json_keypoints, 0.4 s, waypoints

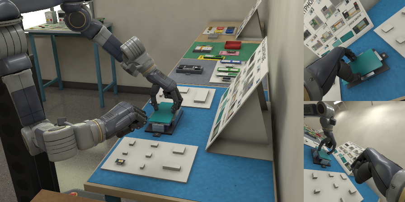R 476 -210 121, 43 64 -64, 36 53 77, 0, tips 21 44 80, 18 48 125, 6 43 75, -10 40 66, -22 39 60. L 475 47 54, 1 -1 -100, -100 0 -1, 49, tips 15 -14 124, 24 -78 125, 6 -77 125, -10 -40 66, -21 -39 59. Base. Camera 748 -922 528, -29 87 -40, 95 30 -4
{"right": {"points": [424.4, -287.0, 197.4, 471.9, -215.6, 112.9, 479.1, -205.0, 128.2], "thumb": [20.8, 44.3, 80.1], "index": [17.6, 48.0, 124.7], "middle": [5.8, 43.1, 74.6], "ring": [-9.7, 39.7, 66.4], "little": [-21.8, 39.0, 59.6]}, "left": {"points": [474.6, 48.4, 173.8, 441.1, 47.4, 53.6, 509.6, 47.5, 54.1], "thumb": [14.8, -14.0, 123.8], "index": [23.7, -77.7, 125.1], "middle": [6.2, -77.4, 124.8], "ring": [-9.9, -40.3, 66.3], "little": [-21.3, -38.7, 59.1]}, "base": [0.0, 0.0, 0.000]}

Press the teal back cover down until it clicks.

{"right": {"points": [427.3, -286.9, 196.7, 474.7, -215.6, 112.0, 481.9, -204.9, 127.4], "thumb": [20.8, 44.4, 80.1], "index": [17.2, 48.7, 124.5], "middle": [5.8, 43.1, 74.5], "ring": [-9.7, 39.7, 66.3], "little": [-21.8, 39.0, 59.5]}, "left": {"points": [475.6, 47.9, 183.2, 430.9, 48.3, 63.4, 519.2, 48.3, 63.0], "thumb": [14.8, -6.1, 125.2], "index": [23.6, -89.9, 125.3], "middle": [7.2, -89.7, 125.8], "ring": [-9.9, -40.4, 66.7], "little": [-21.1, -38.7, 59.1]}, "base": [0.0, -0.1, 0.000]}
